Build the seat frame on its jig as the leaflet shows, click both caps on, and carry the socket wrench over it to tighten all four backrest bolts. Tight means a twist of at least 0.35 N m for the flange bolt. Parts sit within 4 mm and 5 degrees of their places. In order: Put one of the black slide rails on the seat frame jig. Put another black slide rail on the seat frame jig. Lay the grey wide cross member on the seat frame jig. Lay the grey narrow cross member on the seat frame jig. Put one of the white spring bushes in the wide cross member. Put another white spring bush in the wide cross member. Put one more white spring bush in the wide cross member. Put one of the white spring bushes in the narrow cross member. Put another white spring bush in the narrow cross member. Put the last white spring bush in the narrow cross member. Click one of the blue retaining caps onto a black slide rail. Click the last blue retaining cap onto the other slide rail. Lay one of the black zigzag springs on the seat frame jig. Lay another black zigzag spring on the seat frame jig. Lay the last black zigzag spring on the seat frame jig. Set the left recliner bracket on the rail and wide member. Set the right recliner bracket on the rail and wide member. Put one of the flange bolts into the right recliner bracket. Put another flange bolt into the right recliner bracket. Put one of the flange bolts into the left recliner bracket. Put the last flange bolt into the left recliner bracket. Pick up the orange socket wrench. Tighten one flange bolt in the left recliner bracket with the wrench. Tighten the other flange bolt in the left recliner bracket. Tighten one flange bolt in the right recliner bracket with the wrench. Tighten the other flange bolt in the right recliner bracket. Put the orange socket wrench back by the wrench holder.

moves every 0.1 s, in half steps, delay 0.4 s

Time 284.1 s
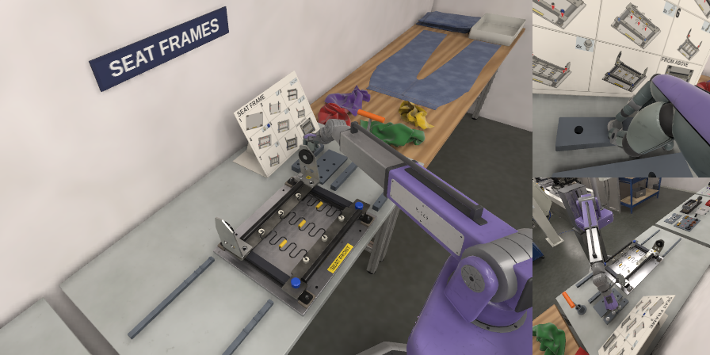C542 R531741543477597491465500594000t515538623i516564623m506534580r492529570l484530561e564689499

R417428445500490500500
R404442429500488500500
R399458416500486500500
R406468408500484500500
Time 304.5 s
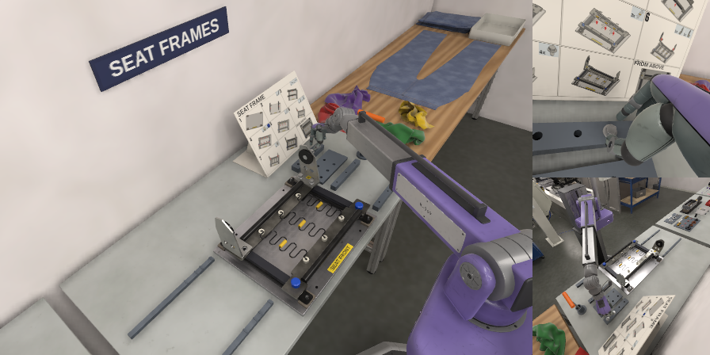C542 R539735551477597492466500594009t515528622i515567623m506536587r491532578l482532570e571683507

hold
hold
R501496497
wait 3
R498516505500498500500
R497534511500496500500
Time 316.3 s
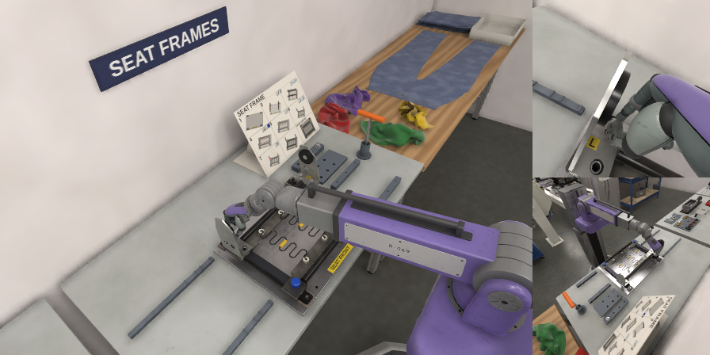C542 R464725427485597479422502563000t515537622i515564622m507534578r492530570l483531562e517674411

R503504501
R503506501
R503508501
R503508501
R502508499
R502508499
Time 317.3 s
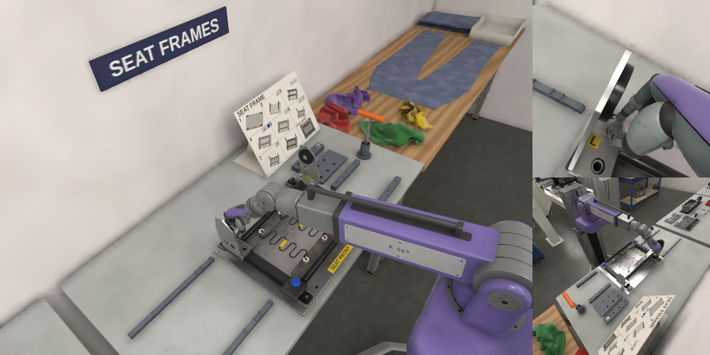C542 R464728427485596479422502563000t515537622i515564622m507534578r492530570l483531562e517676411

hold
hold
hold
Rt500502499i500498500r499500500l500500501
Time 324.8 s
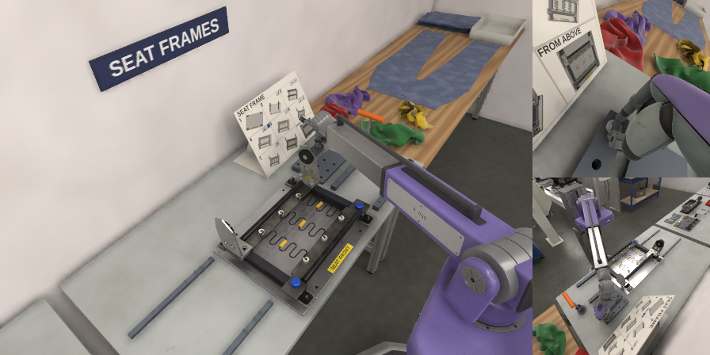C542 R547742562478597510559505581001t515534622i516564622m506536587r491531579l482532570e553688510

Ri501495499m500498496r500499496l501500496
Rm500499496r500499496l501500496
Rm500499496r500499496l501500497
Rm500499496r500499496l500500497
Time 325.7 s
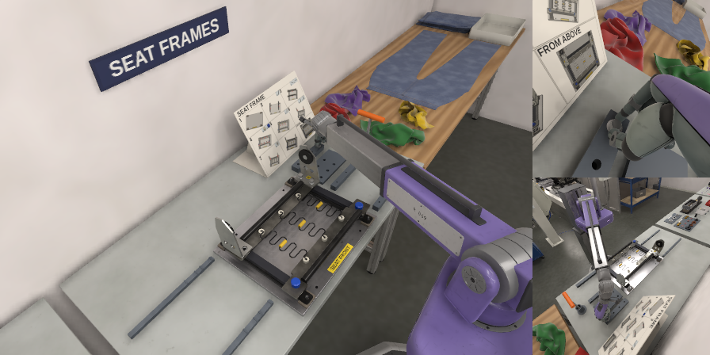C542 R547742562478597510559505581000t515536621i516563622m506532577r492529570l484531560e553688510

R454416461500484500500
R435414444500478500500r500500497
R428414435500474500500
R424420423499472503500
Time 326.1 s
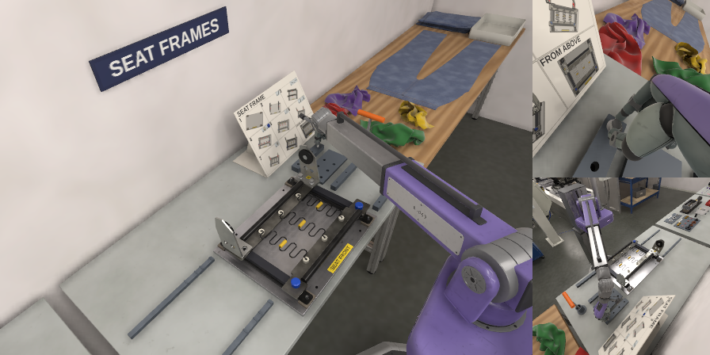C542 R546737562478597510558505581000t515536621i516564622m506532574r492528567l483531559e553684509

R425428418499470503500
R426438411498470501500
R428448405500470500500
R430458397500470500500
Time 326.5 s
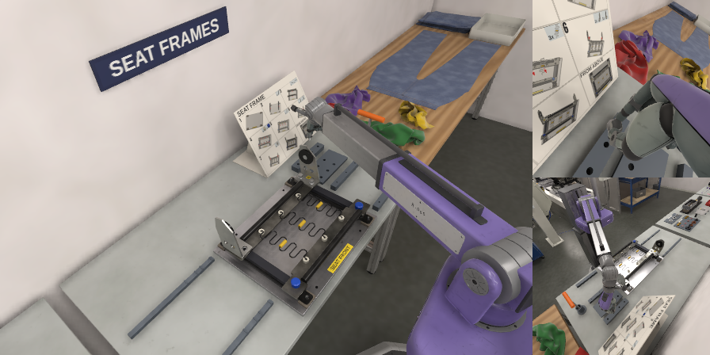C542 R534720552478597507547505588000t515537621i516564622m507533573r492529566l483531558e546669500

R433466391499470503500
R438478386499470503500
R441488384498470501500
R445496382500468500500
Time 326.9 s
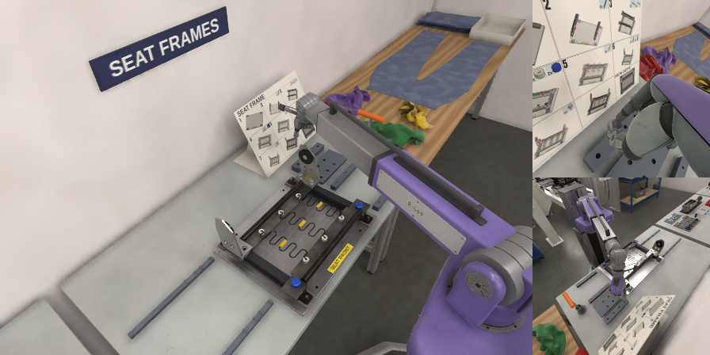C542 R519707534476597502528505596000t515537621i516564622m507533573r492529566l483531558e539658484

R445500379500468500500
R449508378498468501500
R452512378498468501500
R456518378498468501500
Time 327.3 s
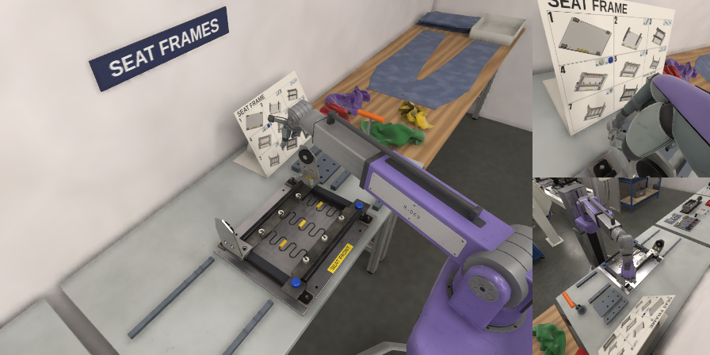C542 R505702511476597497507505600000t515537621i516564622m507533573r492529566l483531558e534654465

R459522379498470501500
R458526377498468501500
R461528378498468501500
R461530378498468501500
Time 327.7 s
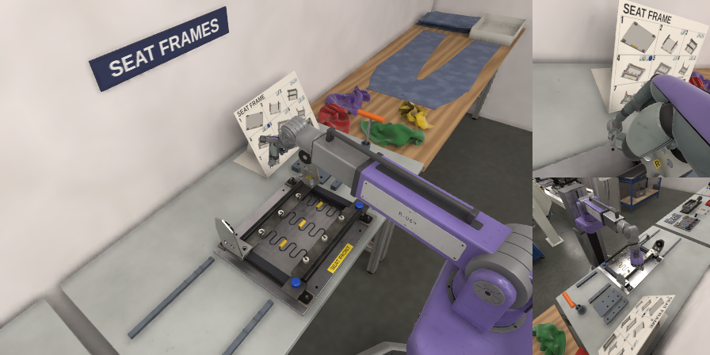C542 R494703487477597492485504599000t515537621i516564622m507533573r492529566l483531558e531655445

R463532379498470501500
R463532379498468501500
R461532380498468501500
R466536388498470501500
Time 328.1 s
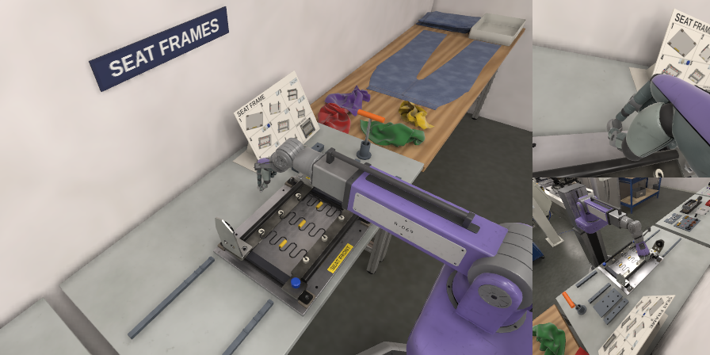C542 R487708465479597488466504594000t515537621i516564622m507533573r492529566l483531558e529659427

R471536402498474501500
R481538428498482501500
R487536452498488501500
R495524478
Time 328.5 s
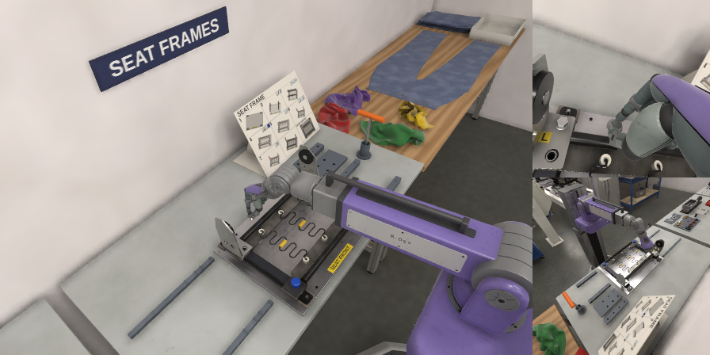C542 R478715437483597484444504583000t515537621i516564622m507533573r492529566l483531558e526665410

hold
R503500501
hold
hold
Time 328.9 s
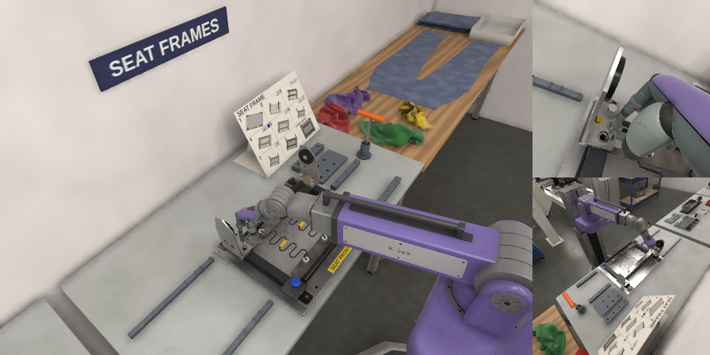C542 R473723421485597481433504574000t515537621i516564622m507533573r492529566l483531558e524671400

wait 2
R502500504
hold
R504498503
hold
R503498501
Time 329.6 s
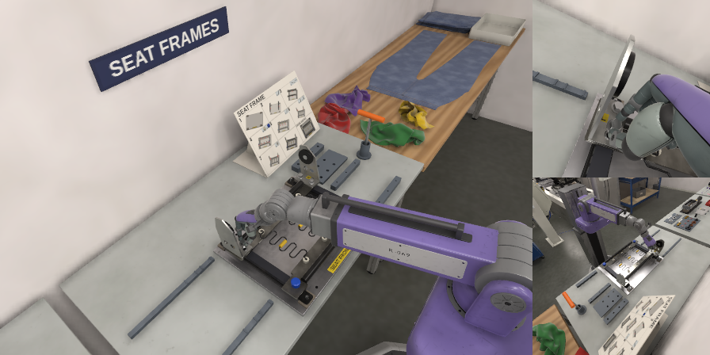C542 R473724420485597481433504574000t515537621i516564622m507533573r492529566l483531558e524672400

hold
R503500501501500502500
R505502497505500504500
R507504496506500506500
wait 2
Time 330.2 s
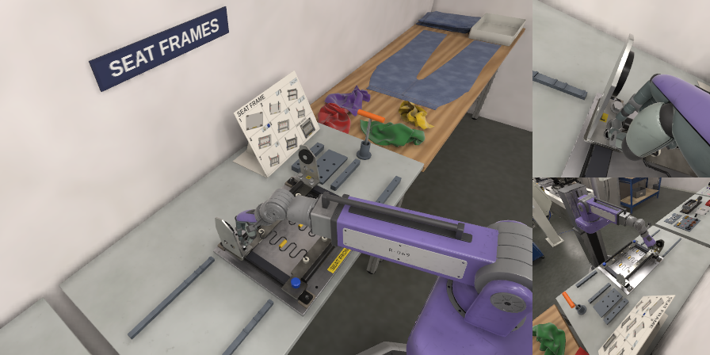C542 R473724420485597481433504574000t515537621i516564622m507533573r492529566l483531558e524672400

hold
R501500502
R501504502
R503506501
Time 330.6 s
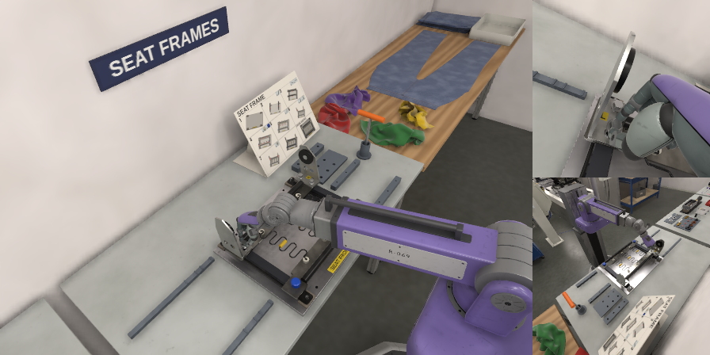C542 R473725420482597483433501574000t515537621i516564622m507533573r492529566l483531558e526674399

R503508501
R503508501
R503508501
R502508499
R500508500498500501500
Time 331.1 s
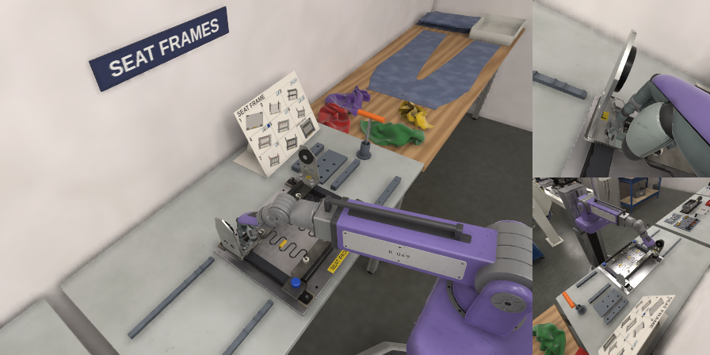C542 R473726420482597483433500574000t515537621i516564622m507533573r492529566l483531558e526675399

R501508502
R503508501
R503506501
hold
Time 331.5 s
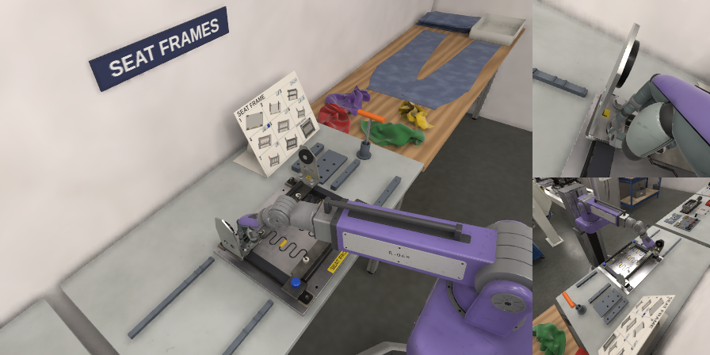C542 R473728420482597483433501574000t515537621i516564622m507533573r492529566l483531558e526676399

hold
hold
Rt500503499i500498500r500500499
Rt500501500i500499500r500499500l499500500
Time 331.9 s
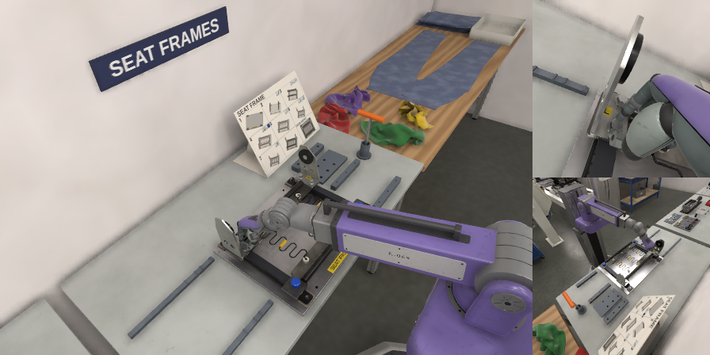C542 R473730420482597482433501574000t515536621i516564622m507533573r492529566l483531558e526678399

R501496502t500499500i500501500r499500500l500500499
R501494502r500500499l501500500
R503488501t500499500i500502500r500501500l501500500
R504482503t500499500
R508474507m500500501l500500501
R510470510t500494500i499503500m500501507r500500503l500500502
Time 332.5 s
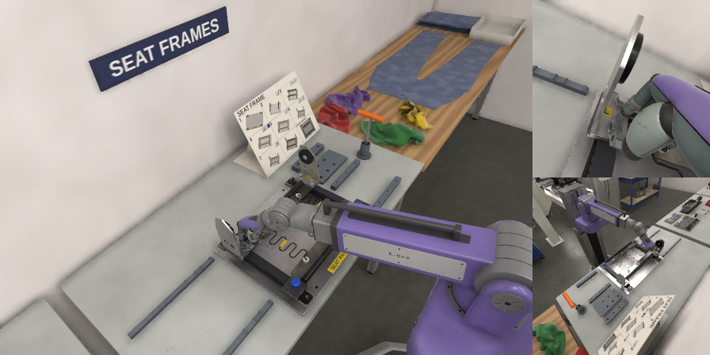C542 R473730420482597482433501574000t515536621i515564622m507533573r492528566l482531558e526678399

R509478509t500493500m500502506l500500508
Rm500502506r500499506l500500506
Rm500502505r500500506l500501509
Rm500501503r499501503
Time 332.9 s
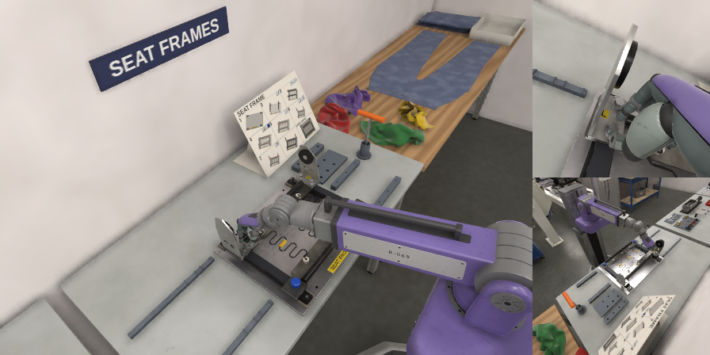C542 R473728420482597483433501574000t515534621i516566622m507533573r492529566l483531558e526675400

Rm500501503r499501503l500501506
Rt500498501i500502501m500501502l500501503
Rt500491502i501511501m499505509r500501503l500501503
Rt500478503i503523500m498524531r499507524l499503513
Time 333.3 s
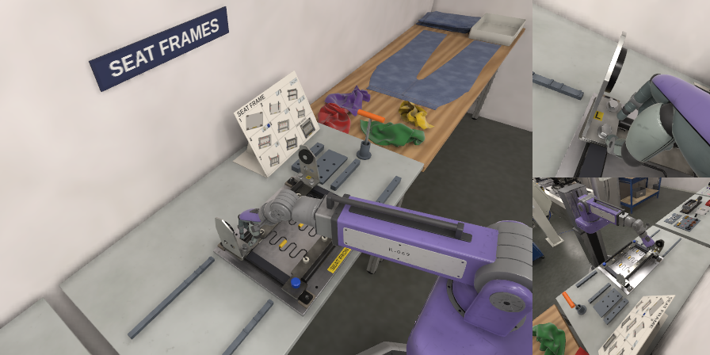C542 R475724421482597482433501574009t515527621i515568622m507535580r492529572l482531564e527673400

Rt500469501i503529497m497546539r496534543l494523532
Rt500471499i505525496m498557530r495564541l491554533
Rm499548512r496566521l490560519
Rm500529501r500542503l494545502
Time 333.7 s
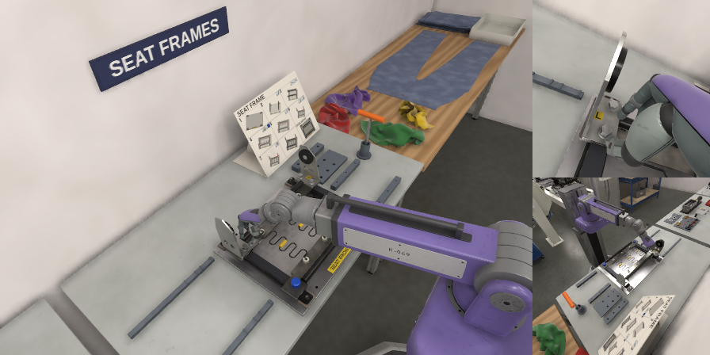C542 R475724421482597482433501574014t515525622i515572623m506537585r491530577l482532569e527673400

Rr501521496l499524493
Rl500511495
R510492510500504500500t500503499i500497501m500495500r500500499l501496502
R525482529502510499500t500507499i500494502m500490500r500493500l501491504
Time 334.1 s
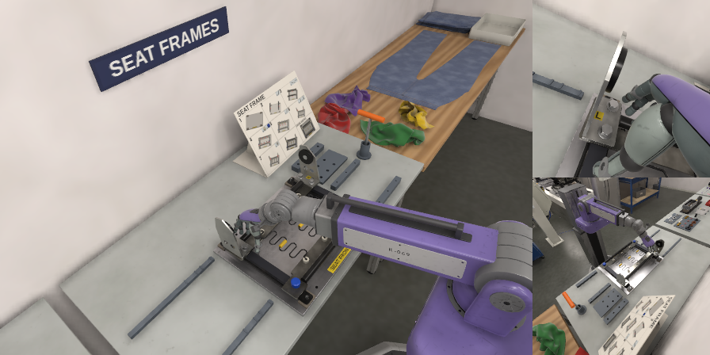C542 R475724421482597482433501574089t515493623i520602620m504592624r486584623l473576606e527673400

R546470550502516499500t500510500i500491503m500488500r500489500
R562462567501520497500t500511500i500490503m500488500r500489500l500493503
R571454580503524496500t500511500i500489502m500489500r500490500l500493502
R579450589502528495500t500511500i500489501m500489500r500490500l500491503
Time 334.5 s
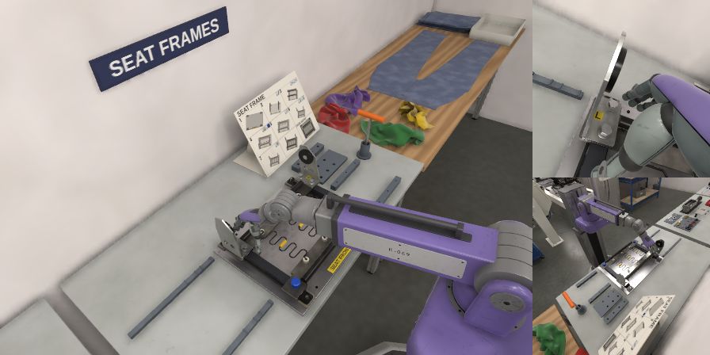C542 R475724421482597483433501574093t515490622i521603619m504604623r487604620l471600599e527673401

R580448593502530495500t500510500i500489501m500489500r500489500l500491502
R583448594502530495500t500508500i500490500m500495500r500490500
R583450594502530495500t500507500i500494500m500495500r500496500l500498500
R584450595502530495500t500506500m500497500r500496500l500499500
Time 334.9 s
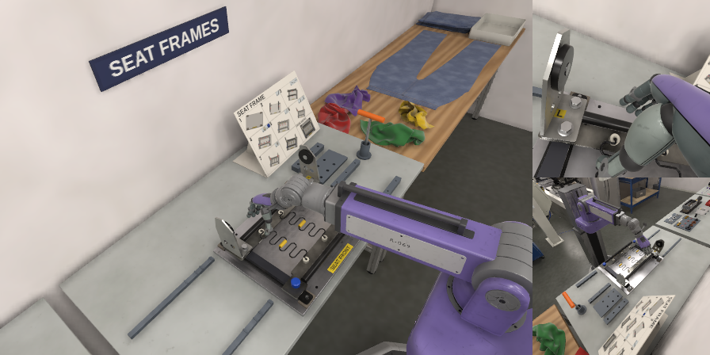C542 R486717435481597486444501583072t515503622i521592622m504589623r487591620l472587605e535667407

R582450596502530495500t501500500i500498500m500498500
R584452595501528493500t501510498i500491499m500494499
R584452595499528494500t500499500i500498500m500499500
R584452595497528495500t500502500
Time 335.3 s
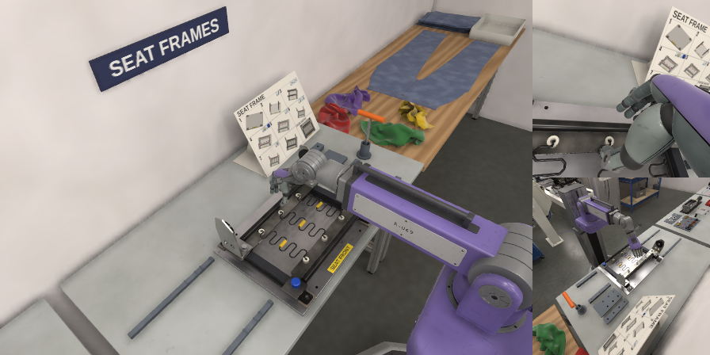C542 R502707453482598490462502593050t515514622i521579623m504579623r487579620l472579607e544658417

R583454598497530495500t500507499i500497500m500499500
R583456598497528495500t500501500i500501500m500501500l501498501
R584458600494528494500
R583458598493528495500l501499500
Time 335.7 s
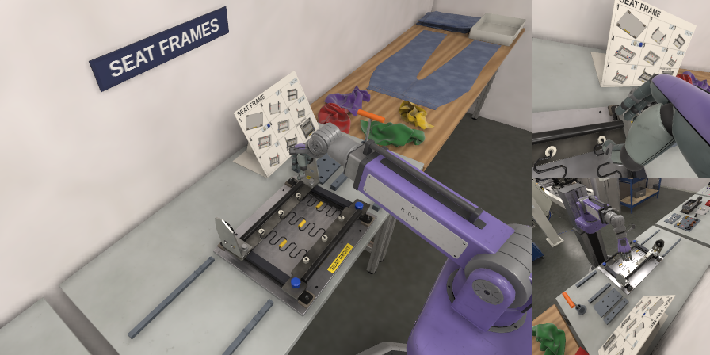C542 R519697473483598493481504598038t516520621i521573622m504574622r487577620l472578607e552650430

R585462602492528498500l500501500
R585466602490526499500t500499500
R585474602490524499500
R587482601489524497500
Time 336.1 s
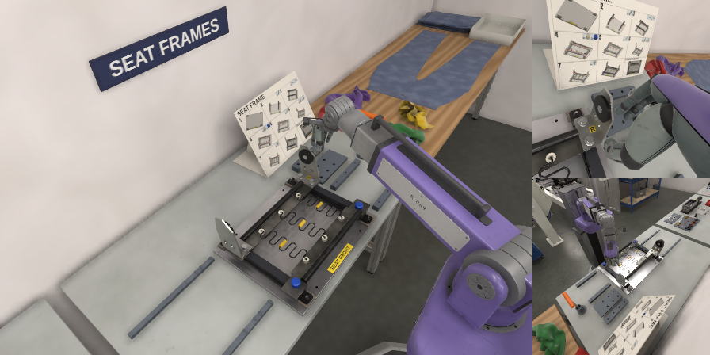C542 R536688492485599493501508600038t515521622i521574623m504576623r487577620l473577607e559641447

R589492600491522496500
R592504598491522496500
R593516595491520496500
R594524592490518494500
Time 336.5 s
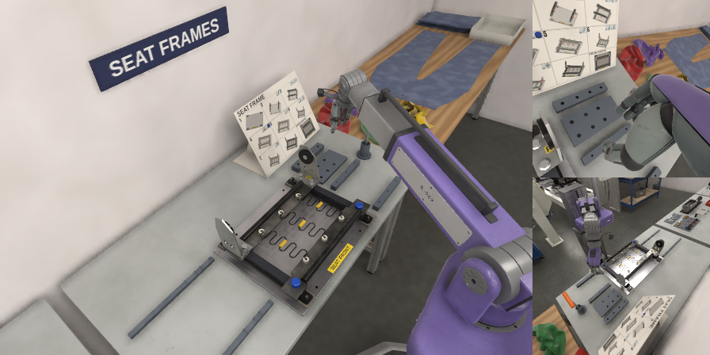C542 R553682513484598488519515597041t515520622i521576623m504576623r487577620l473578607e569634468

R591532587492516493500
R585536576492512493500
R570534562494510494500
R555530545496508493500
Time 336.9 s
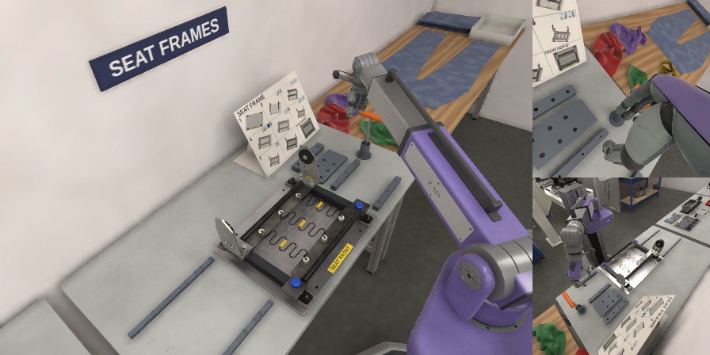C542 R571682533484597483534522592041t515519622i521576623m504576623r487577620l473578607e580632491

R536520528
R516508512499502498500
R503500501500500500500
hold
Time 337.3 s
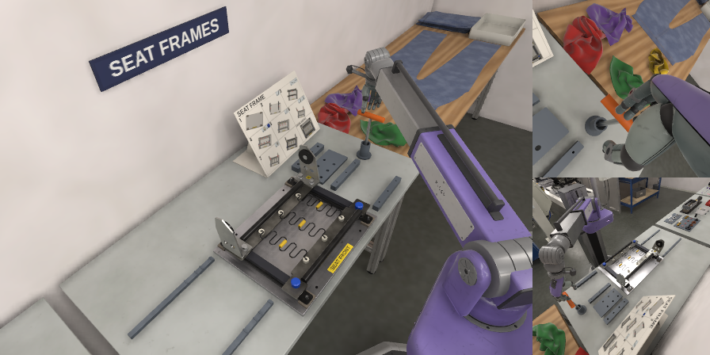C542 R588689549486596478543526586041t515519622i521576623m504576623r487577620l473578607e591637510

hold
hold
hold
hold
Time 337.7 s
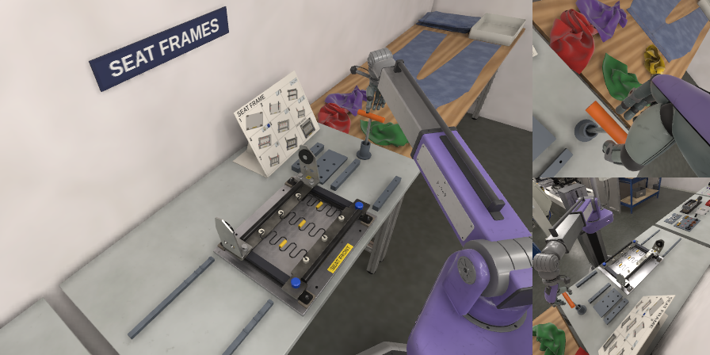C542 R593692553487596477546527585041t515519622i521576623m504576623r487577620l473578607e594639514

R500498496
hold
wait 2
R499516498500502500500
R500534500500504500500
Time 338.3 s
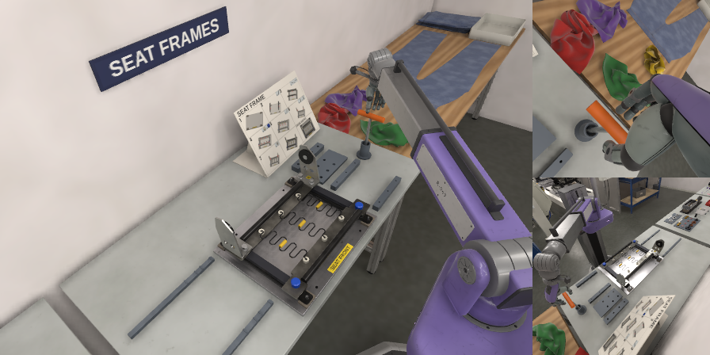C542 R593692552487596477545526585041t515519622i521576623m504576623r487577620l473578607e593639514

R500540500
R500532500
R501526497
R501518497
R501510497
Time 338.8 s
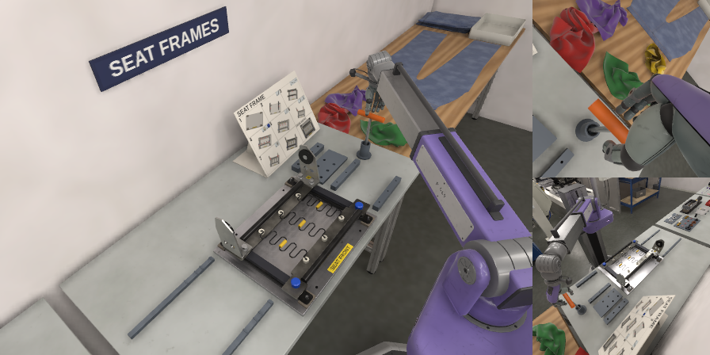C542 R593694552487596477546526585041t515519622i521576623m504576623r487577620l473578607e593642514

hold
hold
hold
Rt500503500i500498500m500497500r500496500l500497500
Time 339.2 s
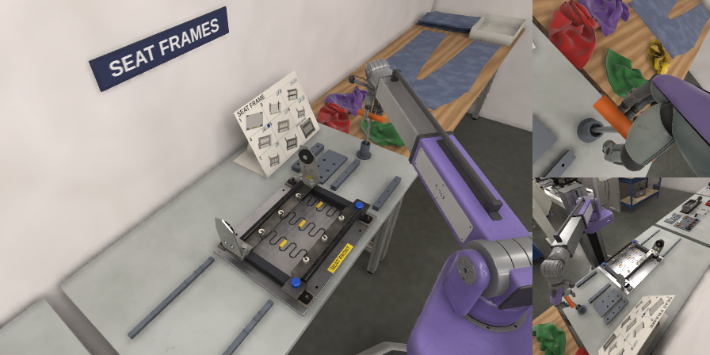C542 R593702553487596477547527584041t515519622i521576623m504576623r487577620l473578607e593648514

Rt500505500i500496500m500495500r500494500l500495501
Rr500494500
Rt500504500i500496500m500495500r500494500l500494500
Rt500503500i500497500m500495500r500494500
Rt500503500i500497500m500495500r500493500
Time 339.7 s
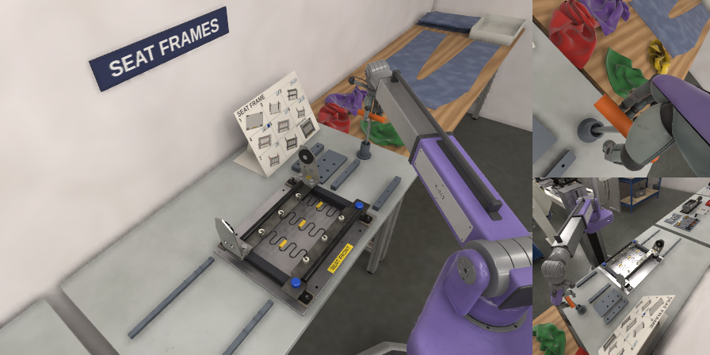C542 R593702553487596477547526584039t515521622i521575623m504575623r487575620l473576607e593648514

Rt500503500i500497500m500495500r500493500l500495500
Rt500504500i500497500m500495500r500493500l500494500
Rt500504500i500497500m500495500r500493499l500494500
Rt500504500i500496500m500495500r500493499l500496500
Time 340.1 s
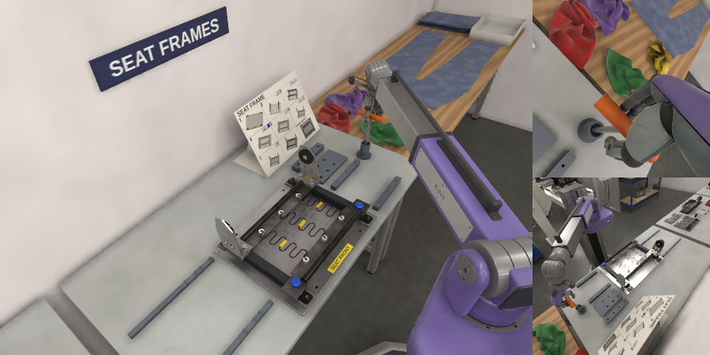C542 R593702553487596477547526584029t515525622i521570623m504568623r487568620l473570608e593648514

Rt500504500m500495500r500494500l500496500
Rt500504500i500496500m500495500r500495500
Rt499502500i500496500m500495500r500499500l500496500
Rt499499500i500496500m500500499r500501500l500497500
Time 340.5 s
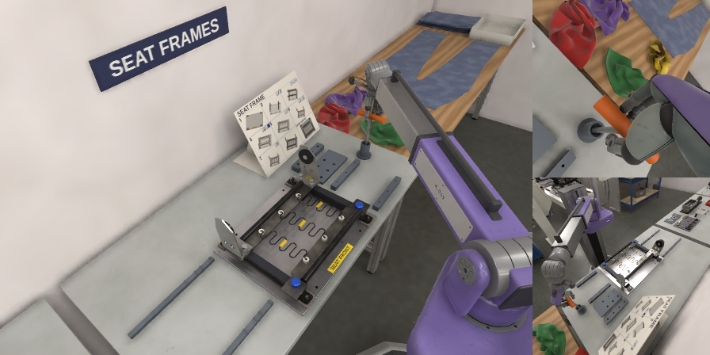C542 R593702553487596477547526584020t515529622i521567623m504563623r487559620l472564608e593648514

Ri500496499m500501499l500496500
Rt500508498i500498500m500497499r500499500
Rt502523492i500492498m501492498r501497499
Rt505534483i500485495m501489496r501495498
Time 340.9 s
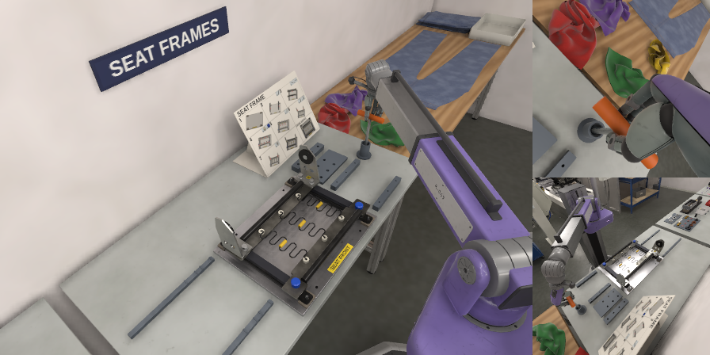C542 R593702553487596477547526584014t516531622i521563623m504559623r487555620l472560608e593648514

Rt505536481i499481494m501487495r501494498
Rm500487494
hold
hold
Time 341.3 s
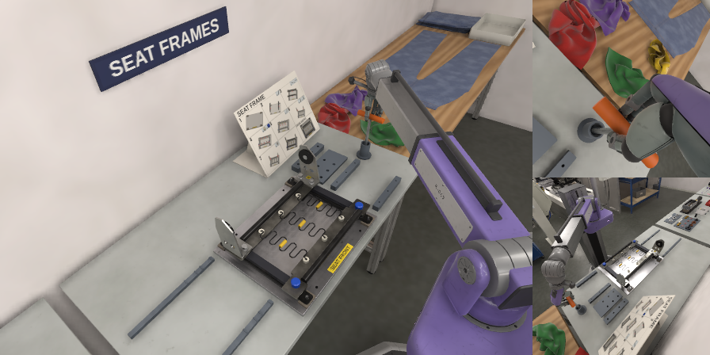C542 R593702553487596477547526584011t515533622i521561622m504558623r488555620l472556607e593648514

hold
hold
hold
hold
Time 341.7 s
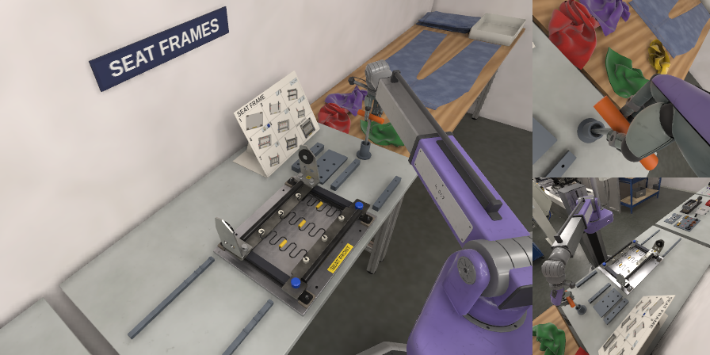C542 R593702553487596477547526584009t516534622i519559622m503557623r488553619l472556607e593648514

hold
R501494497
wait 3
R501468497t503535481i501482494m502488494r500497499
R501440497
R501410497
R498394496
R487386489498498501500
R475392475497496499500
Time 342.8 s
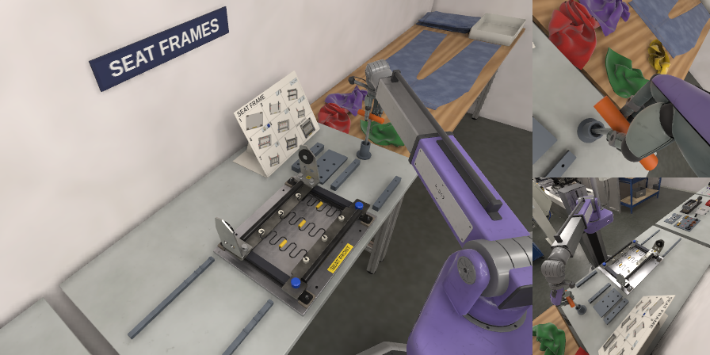C542 R593701553487596477547526584009t516534622i519560622m503557623r488553619l472556607e593647514

R456420449497494499500
R443454424498490501500
R434480408498488501500
R433492402499486498500
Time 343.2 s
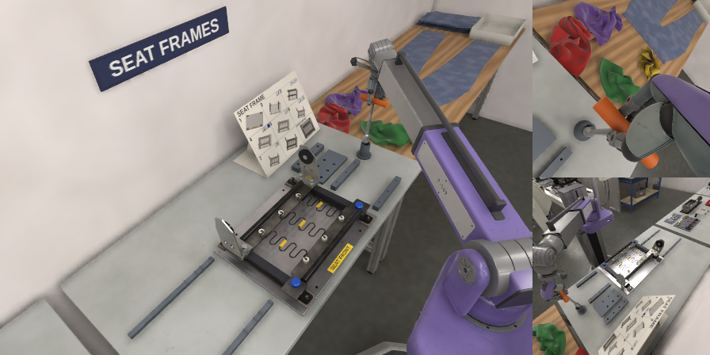C542 R592681552487596477547526584009t516534622i521559622m504557623r487554620l472556607e592630514

R431496403499486498500t502534482i499483494m501487494r500497499
R432496405498486501500
R428492407498486501500
R427490408498484501500
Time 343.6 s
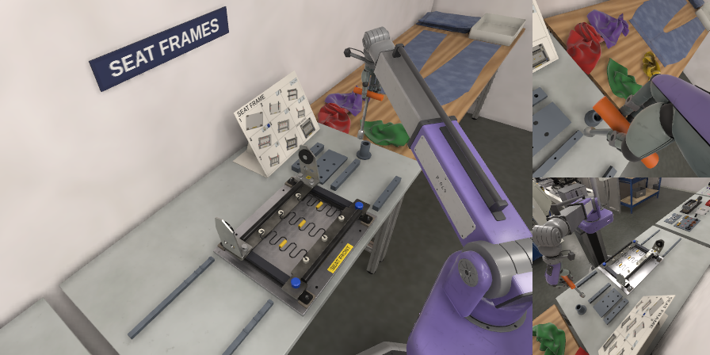C542 R583670541488596476542527586009t516534622i521559622m504557623r487554620l472556607e584620502

R426486411500484500500
R426486411500484500500
R425484413500482500500
R423484414498480501500
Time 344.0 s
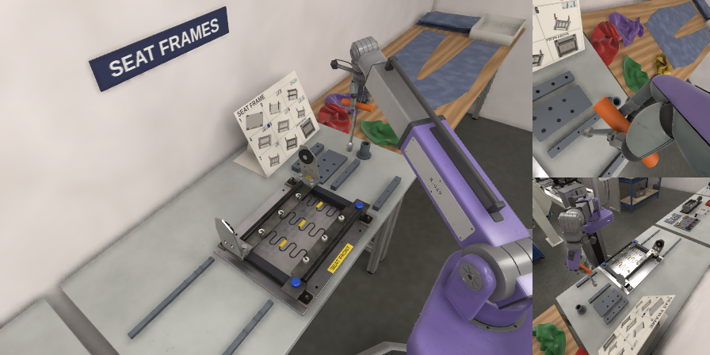C542 R567670520492596474533527591009t515534622i521559622m504557623r487554620l472556607e573621483

R420488416498480501500
R419492419498480501500
R416496421500478500500
R413500425500476500500
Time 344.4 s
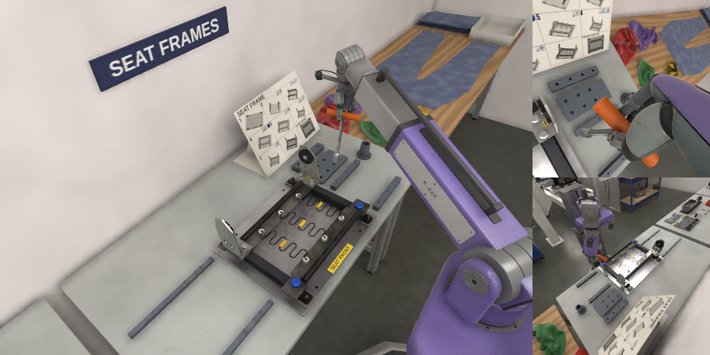C542 R552668502495597474522526594009t515534622i521559622m504557623r487555620l472556607e562619466

R411504425498474501500
R410506426498474501500
R410508428498474501500
R409512429499474503500m501486493r501496498
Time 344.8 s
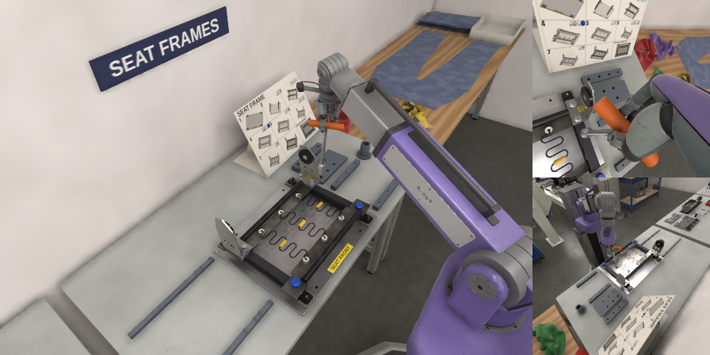C542 R537666487498596474510526596009t515534622i521559622m504557623r487555620l472556607e550619451

R411514433499474503500
R409516434498472501500
R408516436498472501500t503533482r501494498
R407518435498472501500
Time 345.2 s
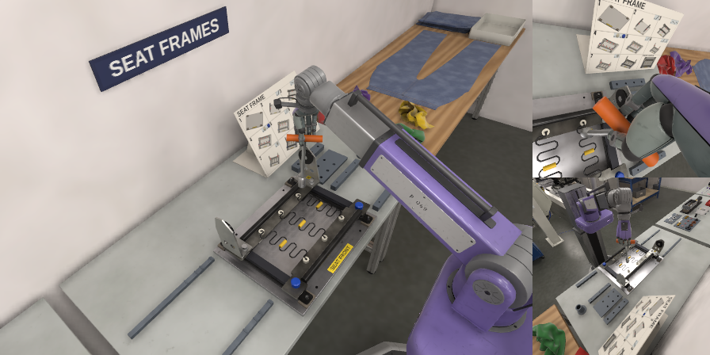C542 R517668470504596474491526596009t515534622i521559622m504557623r487555620l472556607e537620439

R410518435499472503500
R410518435499472503500r501496498
R411518437498474501500
R416516439498476501500
